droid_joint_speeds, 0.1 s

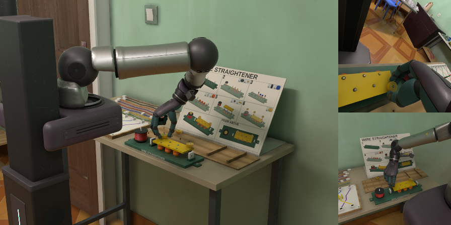R joints 39 85 65 86 135 -74 71, 462 67 53, 0 0 -100, -77 64 0, 22, tips 15 28 124, 24 65 125, 6 65 126, -10 40 66, -21 39 60. Torso joints 767. Base. Camera -634 -1068 632, 67 68 -30, 71 -70 0

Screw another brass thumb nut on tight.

[0.00, 0.00, 0.00, 0.00, 0.00, 0.00, 0.00, 0.85, 0.005, 0.057, -0.017, -0.008, -0.012, -0.007, 0.001, -0.036, -0.003, 0.000, 0.000, -0.010, -0.001, 0.005, -0.010, 0.000, 0.000, 0.000, 0.00]
